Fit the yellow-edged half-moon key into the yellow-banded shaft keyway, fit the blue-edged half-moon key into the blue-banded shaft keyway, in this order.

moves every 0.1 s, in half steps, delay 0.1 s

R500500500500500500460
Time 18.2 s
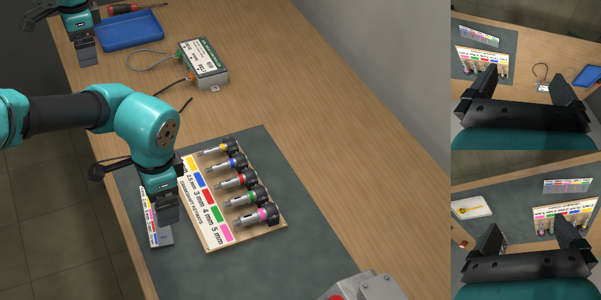C545 R473712426499600500462500592094 L427688514501600500461500592094

R499508512500500500460
R497518534500502498460
R494532556500504498460
R493544570502506496460
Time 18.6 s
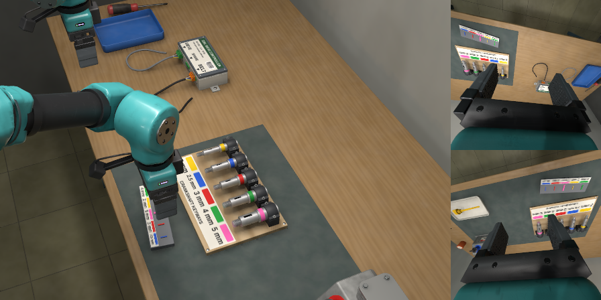C545 R472714431500600500463500593069 L427688514501600500461500592094

R494554578502506496460
R492558576500504496460
R492562576500504496465
R493562572502506496500
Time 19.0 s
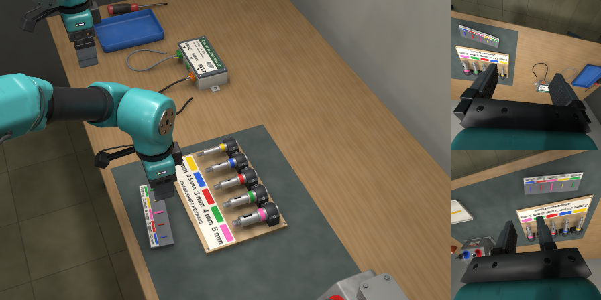C545 R471726447503600500466501594033 L427688514501600500461500592094

R493566572502506496500
R493568568502506496500
R493570566502504496500
R495574564502506496500
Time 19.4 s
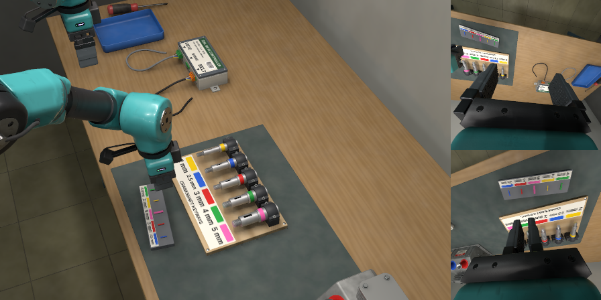C545 R469741462505600501471501596012 L427688514501600500461500592094

R496572556502506496500
R495572550502504496500
R496564540502504496500
R497550526
